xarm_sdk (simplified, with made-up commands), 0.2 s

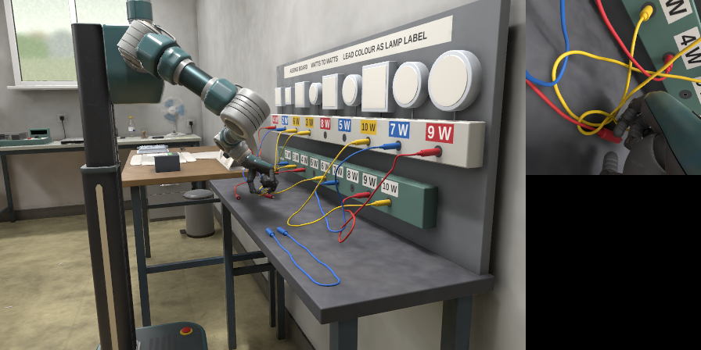R 410 -54 794, 4 -34 -94, 99 12 0, 10, tips 17 30 106, 18 65 108, 6 43 74, -10 40 66, -21 39 59. Base. Camera 124 -1269 1085, 22 96 -18, 97 -23 -3
arm.set_servo_cartesian([409.9, -54.1, 793.9, 180.0, 20.0, 96.6])
arm.set_gripper_position(85)
arm.move_thumb(17.1, 29.5, 105.9)
arm.move_index(17.6, 64.8, 108.0)
arm.move_middle(6.1, 43.4, 73.7)
arm.move_ring(-9.7, 40.2, 65.6)
arm.move_little(-21.5, 39.4, 59.5)
base.move(0.0, 0.0, 0.0)

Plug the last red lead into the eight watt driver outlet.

arm.set_servo_cartesian([410.8, -54.9, 782.1, 180.0, 20.0, 97.2])
arm.set_gripper_position(86)
arm.move_index(17.5, 65.2, 108.1)
arm.move_middle(6.1, 44.3, 73.1)
arm.move_ring(-9.7, 40.2, 65.0)
arm.move_little(-21.3, 39.5, 59.5)
base.move(0.0, 0.1, 0.0)
